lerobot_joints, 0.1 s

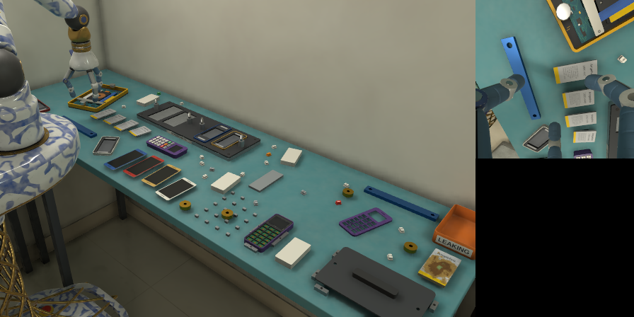R joints -68 48 -46 103 45 49 42, 445 262 901, 0 -1 -100, 74 -67 0, 84, tips 0 -50 147, 43 25 146, -43 25 146. Torso joints 581. Base. Camera -365 -1036 1516, 67 53 -51, 63 -77 2
{"j1.pos": -67.8, "j2.pos": 48.2, "j3.pos": -45.8, "j4.pos": 103.3, "j5.pos": 44.9, "j6.pos": 48.9, "j7.pos": 42.4, "grip.pos": 59, "thumb_x.pos": 0.0, "thumb_y.pos": -50.2, "thumb_z.pos": 146.7, "index_x.pos": 43.2, "index_y.pos": 25.2, "index_z.pos": 146.5, "middle_x.pos": -43.5, "middle_y.pos": 25.1, "middle_z.pos": 146.4, "t1.pos": 581.1, "forward.pos": 0.0, "left.pos": 0.0, "turn_left.pos": 0.0}

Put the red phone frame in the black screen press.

{"j1.pos": -71.9, "j2.pos": 50.2, "j3.pos": -44.6, "j4.pos": 97.7, "j5.pos": 43.8, "j6.pos": 51.2, "j7.pos": 43.0, "grip.pos": 60, "thumb_x.pos": 0.0, "thumb_y.pos": -50.1, "thumb_z.pos": 146.0, "index_x.pos": 43.5, "index_y.pos": 25.3, "index_z.pos": 146.5, "middle_x.pos": -43.0, "middle_y.pos": 25.0, "middle_z.pos": 146.5, "t1.pos": 579.6, "forward.pos": 0.1, "left.pos": -0.1, "turn_left.pos": 0.0}
